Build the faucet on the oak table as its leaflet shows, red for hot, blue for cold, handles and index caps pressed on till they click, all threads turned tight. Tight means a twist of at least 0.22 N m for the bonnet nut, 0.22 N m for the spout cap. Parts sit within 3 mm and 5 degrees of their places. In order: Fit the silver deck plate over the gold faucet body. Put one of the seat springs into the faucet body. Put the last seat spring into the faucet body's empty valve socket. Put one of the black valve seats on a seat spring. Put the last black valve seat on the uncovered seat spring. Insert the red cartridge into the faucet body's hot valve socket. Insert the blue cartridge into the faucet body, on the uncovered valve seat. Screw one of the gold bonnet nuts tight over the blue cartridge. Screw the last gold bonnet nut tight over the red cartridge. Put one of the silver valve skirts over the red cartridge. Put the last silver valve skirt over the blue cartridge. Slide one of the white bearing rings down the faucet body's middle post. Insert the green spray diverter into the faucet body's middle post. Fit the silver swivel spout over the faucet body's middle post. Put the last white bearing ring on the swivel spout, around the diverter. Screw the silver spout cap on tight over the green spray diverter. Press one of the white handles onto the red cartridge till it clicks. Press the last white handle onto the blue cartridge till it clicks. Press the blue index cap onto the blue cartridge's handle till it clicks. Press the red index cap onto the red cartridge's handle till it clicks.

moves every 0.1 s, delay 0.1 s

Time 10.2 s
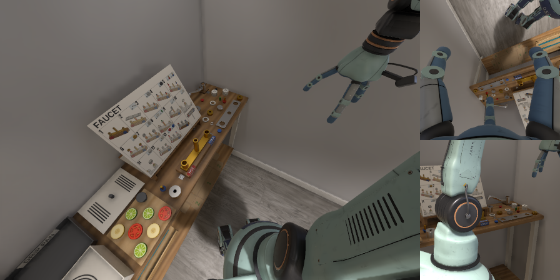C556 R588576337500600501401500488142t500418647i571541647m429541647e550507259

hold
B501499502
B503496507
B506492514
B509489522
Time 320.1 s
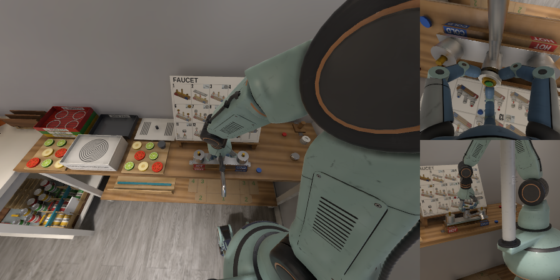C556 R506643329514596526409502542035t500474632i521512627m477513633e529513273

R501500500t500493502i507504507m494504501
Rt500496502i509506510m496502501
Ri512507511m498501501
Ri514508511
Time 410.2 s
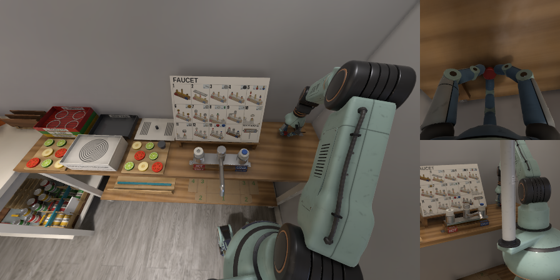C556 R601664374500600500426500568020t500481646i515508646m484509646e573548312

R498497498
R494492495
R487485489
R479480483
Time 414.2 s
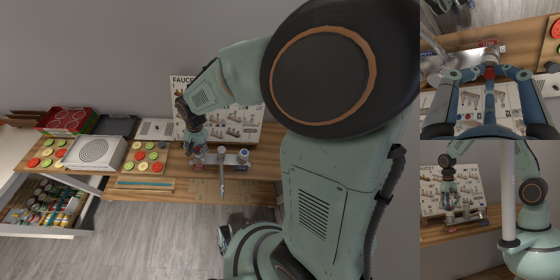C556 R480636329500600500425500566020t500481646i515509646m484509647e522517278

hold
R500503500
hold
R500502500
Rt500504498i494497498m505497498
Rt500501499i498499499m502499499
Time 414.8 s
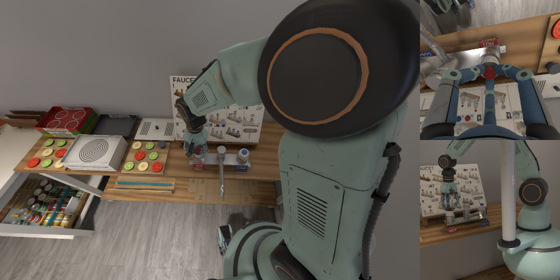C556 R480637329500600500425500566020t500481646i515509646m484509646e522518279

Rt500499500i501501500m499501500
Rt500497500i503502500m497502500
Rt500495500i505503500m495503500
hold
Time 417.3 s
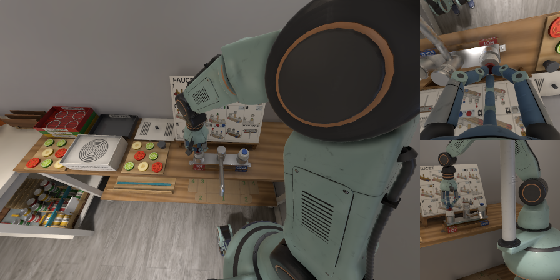C556 R480634329500600500425500566006t500490647i510506647m490506647e523517277

R500507500t500505499i494497499m505497499
R500510500i496497498m504497498
R500513500t500507497i491495495m509495495
R500516500t500511494i487492491m514492491
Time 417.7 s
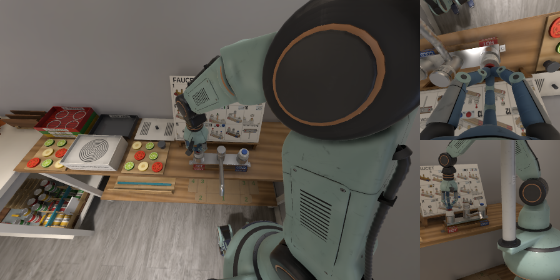C556 R480635330500600501425499566000t500494647i507504647m493504647e522517278

R500517500t500511494i486491491
R500517501
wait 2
R500513501t500503499i493495496m507495496
R500509500t500472508i521511507m480511507
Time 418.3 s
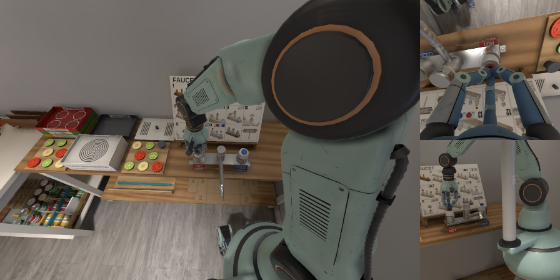C556 R480635330500600501425499566000t500494646i506504646m494504646e522517279

R501500498t500443506i554530505m447530505
R503490495t500428502i564537501m436537501
R506480488t500444494i554531494m447530494
R509472481t500473493i525515492m475514492
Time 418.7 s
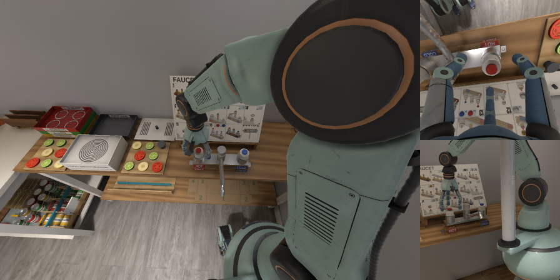C556 R481632328500600500425500566115t500434652i556533652m444533652e524516276

R512471476t500491496i508505496m492505496
R513472473t500499499
R512475474
R511478477
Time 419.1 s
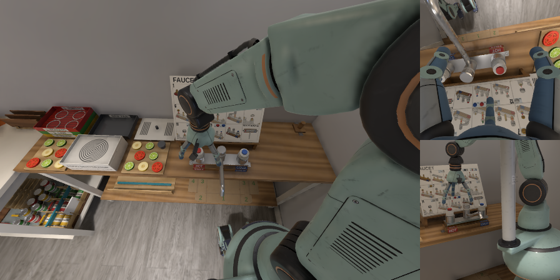C556 R487620317500600501425499566142t500418646i571541646m429541646e533509264

R508483483
R505490489
R503496495
R501499499
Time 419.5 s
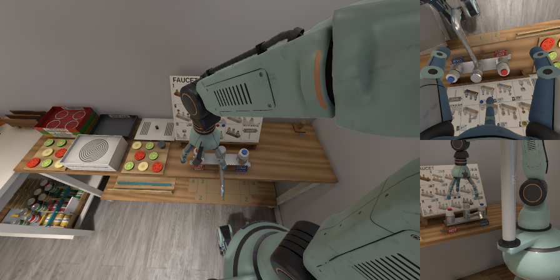C556 R490613310500600501425499566142t500418646i571541646m429541646e540507255

hold
hold
hold
hold
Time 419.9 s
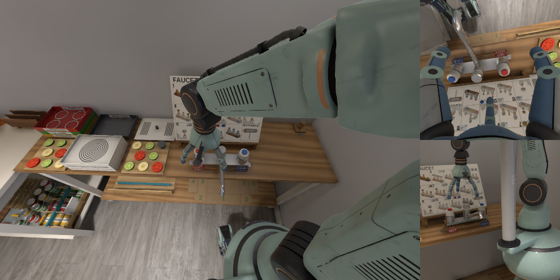C556 R490613310500600500425500566142t500418646i571541646m429541646e540506255

hold
hold
hold
hold
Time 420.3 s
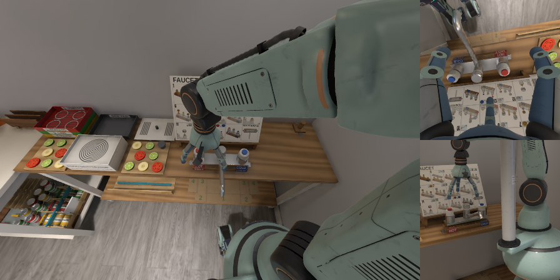C556 R490613310500600500425500566142t500418646i571541646m429541646e540506255

hold
hold
hold
hold
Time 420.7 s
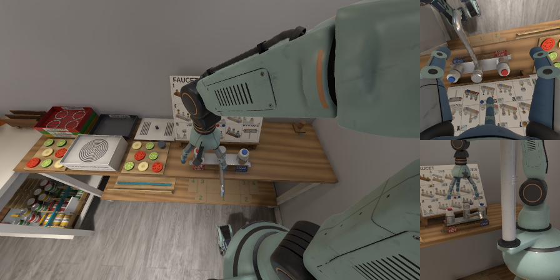C556 R490613310500600500425500566142t500418646i571541646m429541646e540506255

done
